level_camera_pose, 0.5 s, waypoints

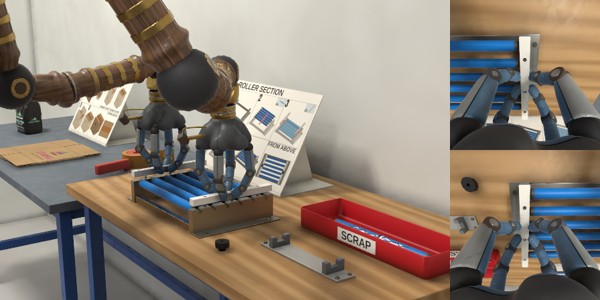R -10 494 1684, 1 100 1, 23 -2 97, 26, tips 0 -24 178, 22 0 177, 1 22 177, -22 -1 178. L -180 497 1948, 0 100 0, -97 0 22, 26, tips 0 22 177, 23 0 177, 0 -23 177, -22 0 177. Base. Camera 582, -1 23 97, 100 2 0
R498623671501600501523498597026t500500500i500500500m500500500r500500500 L455624737500600500403500522026t500500500i500500500m500500500r500500500 B500500500

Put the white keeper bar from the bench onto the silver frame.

R498626671501600501523498597010t500507496i492493496m493492496r511506495 L455627737501600500403501522011t501492496i493507496m493508496r509493495
